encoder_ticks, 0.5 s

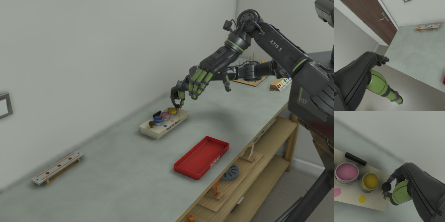R joints -7 64 11 97 30 -79 66, 397 -610 74, 0 -1 -100, 45 -89 1, 12, tips 15 29 124, 16 67 125, 7 44 66, -9 41 58, -22 40 53. L joints 114 18 -75 80 76 -99 59, 534 44 450, 0 0 -100, -100 0 0, 96, tips 15 12 123, 21 -106 124, 4 -106 125, -13 -107 122, -28 -104 102. Torso joints 450. Base. Camera 964 929 885, -28 -84 -46, -95 31 0
1964,2772,2177,3147,2391,1144,2795,12,15,29,124,16,67,125,7,44,66,-9,41,58,-22,40,53,3343,2258,1198,2964,2909,927,2723,96,15,12,123,21,-106,124,4,-106,125,-13,-107,122,-28,-104,102,450,0,0,2048

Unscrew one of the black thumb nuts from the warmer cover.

2204,2688,2034,3057,2248,880,3036,0,16,40,121,17,57,122,6,43,70,-10,41,62,-21,39,56,3343,2259,1198,2969,2910,926,2727,96,15,12,123,21,-106,124,4,-106,125,-13,-107,122,-28,-104,102,450,0,0,2048
